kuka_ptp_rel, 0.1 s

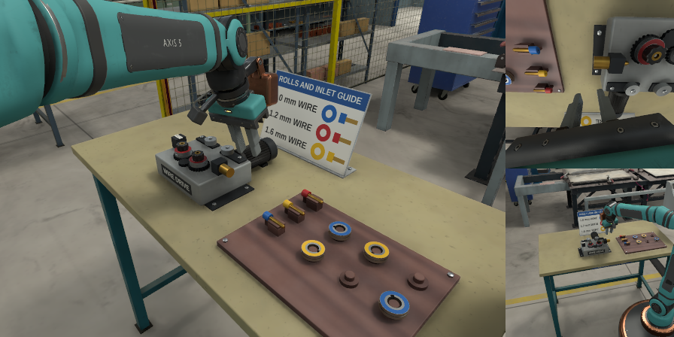R joints -38 -10 110 -8 66 17, 508 314 107, 26 5 -96, -39 92 -6, 28. Camera 174 -250 443, 45 74 -51, 85 -53 -2

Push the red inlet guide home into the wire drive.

PTP_REL {A1 1.28, A2 -0.47, A3 0.91, A4 -0.15, A5 -1.81, A6 -8.52}
